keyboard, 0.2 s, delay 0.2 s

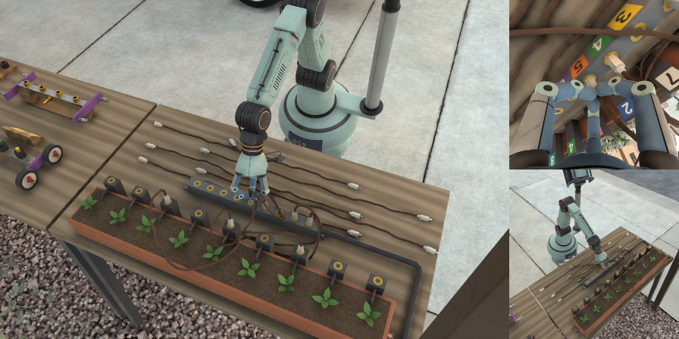R -45 989 720, -6 92 -38, -14 -39 -91, 2, tips 0 -5 129, 9 5 133, -10 5 133. Base. Camera 1908, -3 77 64, 100 3 0

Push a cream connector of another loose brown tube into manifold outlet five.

> f3 x2
